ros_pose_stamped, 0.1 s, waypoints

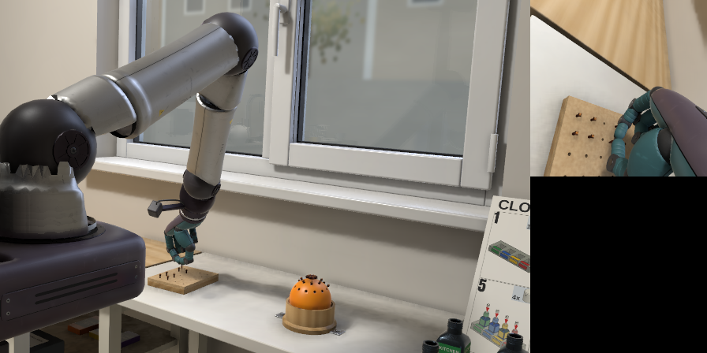R 588 247 42, 17 -9 -98, 31 95 -3, 0, tips 17 38 106, 20 53 108, 6 43 65, -10 41 58, -21 40 53. Base. Camera -366 -612 410, 82 56 -12, 56 -82 5
pose: {position: {x: 0.5884, y: 0.2467, z: 0.0423}, orientation: {x: 0.153, y: 0.984, z: -0.029, w: 0.092}}
gripper: {position: 0.0000}
thumb: {thumb_x: 0.0175, thumb_y: 0.0378, thumb_z: 0.1064}
index: {index_x: 0.0196, index_y: 0.0526, index_z: 0.1083}
middle: {middle_x: 0.0063, middle_y: 0.0432, middle_z: 0.0650}
ring: {ring_x: -0.0097, ring_y: 0.0407, ring_z: 0.0584}
little: {little_x: -0.0215, little_y: 0.0403, little_z: 0.0529}
base: {forward: 0.0000, left: 0.0000, turn_left: 0.000}

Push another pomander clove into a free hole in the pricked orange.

pose: {position: {x: 0.5797, y: 0.1856, z: 0.0774}, orientation: {x: 0.125, y: 0.978, z: -0.121, w: 0.116}}
thumb: {thumb_x: 0.0183, thumb_y: 0.0424, thumb_z: 0.1044}
index: {index_x: 0.0201, index_y: 0.0486, index_z: 0.1061}
middle: {middle_x: 0.0063, middle_y: 0.0442, middle_z: 0.0644}
ring: {ring_x: -0.0097, ring_y: 0.0415, ring_z: 0.0575}
little: {little_x: -0.0212, little_y: 0.0404, little_z: 0.0527}
base: {forward: 0.0003, left: -0.0005, turn_left: -0.001}
